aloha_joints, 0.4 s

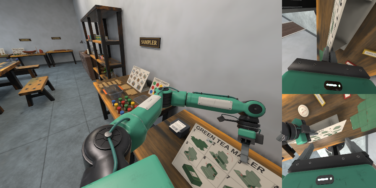R joints 110 11 -89 82 -71 98 -107, 576 38 1203, 0 0 -100, 0 -100 0, 110. L joints 82 38 -80 88 118 -90 157, 578 126 1032, -38 -43 -82, 86 17 -49, 3. Torso joints 661. Base. Head 66 30. Camera 93 84 1477, 34 80 -50, 92 -40 0
[1.432, 0.660, -1.399, 1.529, 2.061, -1.563, 2.733, 0.03, 1.924, 0.191, -1.550, 1.430, -1.240, 1.703, -1.876, 1.00, 0.661, 0.000, 0.000, 0.000, 1.160, 0.518]

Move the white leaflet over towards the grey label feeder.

[1.432, 0.786, -1.374, 1.665, 2.080, -1.576, 2.754, 0.00, 1.924, 0.191, -1.549, 1.434, -1.240, 1.702, -1.873, 1.00, 0.661, 0.000, 0.000, 0.000, 1.160, 0.518]
